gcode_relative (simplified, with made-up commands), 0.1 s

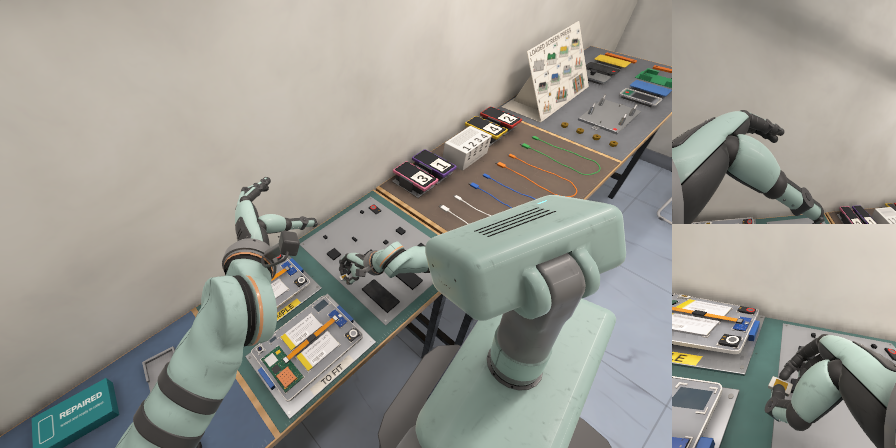R 486 -154 55, 25 48 -84, 88 -47 0, 3, tips 15 27 90, 15 49 92, 6 38 53. L 392 46 563, 7 -93 -37, -97 2 -24, 81, tips 13 10 103, 18 -89 104, 3 -89 105. Base. Camera 58 286 942, 48 -49 -73, -76 -64 -7

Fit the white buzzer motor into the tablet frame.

T1 G91 G1 X3.5 Y24.4 Z0.3 A0.1 B0.0 C1.7 S0.0
T1 M100 (thumb) -0.8 1.1 0.0
T1 M100 (index) 0.0 -1.0 0.3
T2 G91 G1 X-0.1 Y0.4 Z0.0
